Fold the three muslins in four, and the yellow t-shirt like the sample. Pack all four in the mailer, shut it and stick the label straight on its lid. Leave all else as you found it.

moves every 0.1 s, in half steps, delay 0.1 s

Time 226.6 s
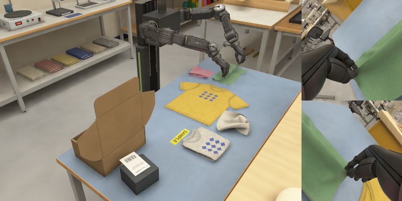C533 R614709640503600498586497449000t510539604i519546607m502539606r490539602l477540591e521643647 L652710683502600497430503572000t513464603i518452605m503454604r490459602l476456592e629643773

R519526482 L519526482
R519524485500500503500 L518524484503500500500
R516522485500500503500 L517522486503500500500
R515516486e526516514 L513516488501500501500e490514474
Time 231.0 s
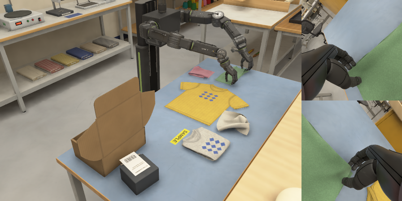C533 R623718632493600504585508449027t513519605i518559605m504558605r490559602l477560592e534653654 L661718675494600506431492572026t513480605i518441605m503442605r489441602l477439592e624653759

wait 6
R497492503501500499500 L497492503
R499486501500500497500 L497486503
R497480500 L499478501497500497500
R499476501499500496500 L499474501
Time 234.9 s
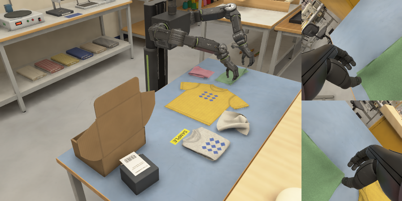C533 R624710631497600502586503448027t513519605i518559605m504558605r489559602l477561592e534639630 L662710674498600503430497572026t513480605i518441605m503441605r489441602l477439592e647639762

R482496516 L482498516 B508500500
R487498512 L488498514 B506500500
R490500510 L491498511 B505499500
R493500507 L493498507
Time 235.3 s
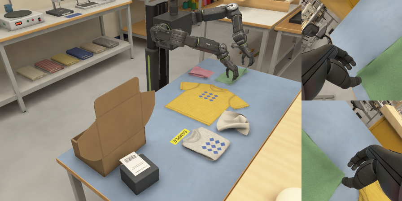C533 R624710631497600502586503448027t513519605i518559605m504558605r489559602l477561592e535639627 L661710674498600503430497572026t513480605i518441605m503441605r489441602l477439592e651639762

R496500504
hold
L497498503
hold
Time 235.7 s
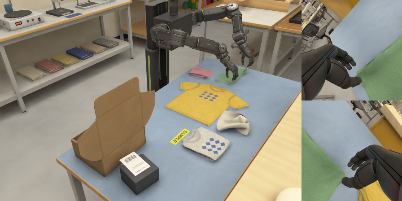C533 R623710631497600502586504448027t513519605i518559605m504558605r489559602l477561592e535638626 L661710674498600503430496572026t513480605i518441605m503441605r489441602l477439592e651639762

hold
R491496505500494500500t500502500i500498500m500499500r500499500l500498500 L495496494500506500500t500498500r500501500l500502500
R484494509500486500500 L489492488499514499500t500493499i500502500m500501500
R475490515499478499500i500499500r500499500 L482490481499522499500t500499500
R470490517500472497500 L477488475499528499500
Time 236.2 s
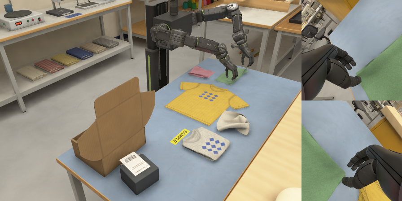C533 R623710632497600502587504451024t513521605i518557605m504558605r490558602l477560592e534638625 L660710673498600503433496574024t513478605i518441605m503442605r489442602l477440592e651639761

R464488520500466497500 L474488469499534501500m500501500
R461488523501462499500 L471488467497538500500
R462490524500460500500 L470488465497540500500
R464492526500458500500e463494493 L470490465497542500500
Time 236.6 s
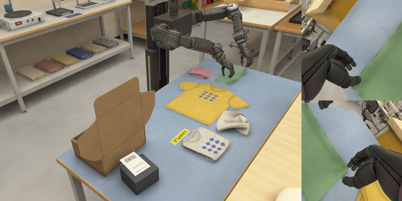C533 R617708635498600501595502470023t513521605i518557605m504557605r490558602l477559592e526638623 L656708668498600502449497586023t513478605i518443605m503443605r489442602l477441592e651639759

R465492524500458497500e465494495 L470492465497542500500
R468494522500460497500 L470494465497540500500
R472494520501460499500 L470494465497540500500e494510470
R477496519500460500500 L469496466499540499500
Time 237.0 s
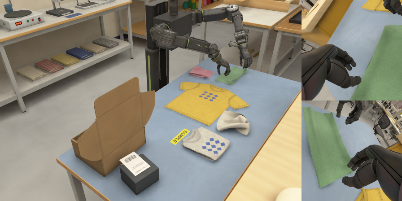C533 R611707639499600500600501495023t513521605i518557605m504557605r490558602l477559592e519637622 L651706661499600501473498596023t512479605i518443605m503443605r489442602l477441592e650641755

R478496518500458500500 L469496466497542500500
R480498516501458499500 L469498466497542500500
R483498514501460499500 L467498465497540500500
R487500512501462499500 L466500464497540500500
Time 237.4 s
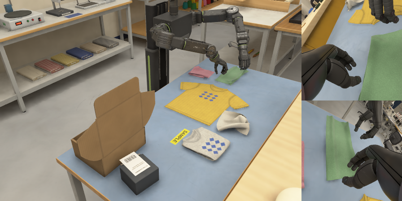C533 R607706642500600500598500521023t513521605i518557605m504557605r490558602l477559592e515639621 L646706655500600501499499600023t512479605i518443605m503443605r489442602l477441592e649644750

R490502512500462500500 L460502460499540501500
R493506512500464500500 L459506456500542500500
R494510514500464500500 L458510455500542500500
R495512513501464499500 L456512456497542500500
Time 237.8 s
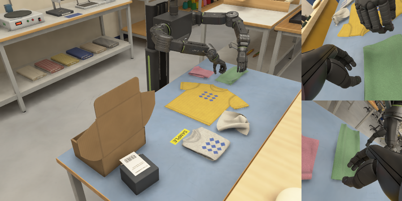C533 R605707644500600500590500543023t513521605i518557605m504557605r490558602l477559592e514643620 L639706647500600501524500597023t512479605i518443605m503443605r489442602l477441592e646650743

R498516516501464499500 L455516457497540500500
R499518517500466500500e523522501 L455520457497540500500
R501520516499468499500e527518502 L457522460500538500500
R504520513499472499500 L462522465500534500500e447526437
